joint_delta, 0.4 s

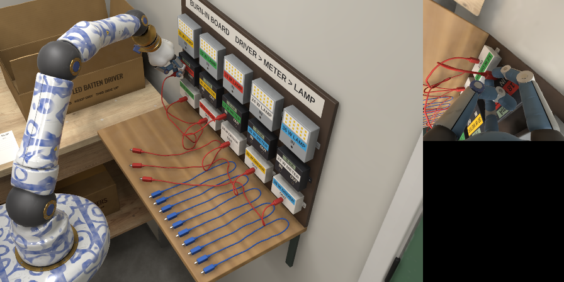R joints -37 31 -3 77 -21 48 45, 619 304 160, 52 1 -85, 85 1 52, 17, tips 0 27 99, 12 -1 142, -10 -3 141. Torso joints 526. Base. Camera 25 -831 1053, 40 61 -68, 85 -53 2

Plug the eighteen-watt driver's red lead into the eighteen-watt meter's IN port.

R501503499498499498500512t500501502i509507498m490507499
